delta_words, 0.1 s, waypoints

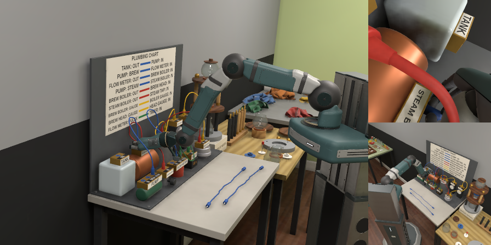R -167 628 1798, -54 33 77, -83 -5 -56, 0, tips 13 38 104, 18 59 108, 6 45 63. Base. Camera 777, 2 27 96, 100 -6 0

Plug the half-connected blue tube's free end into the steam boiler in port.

R left 3 up 3 near 2 tipright 1t508523484i507472478m500500500 B500500500
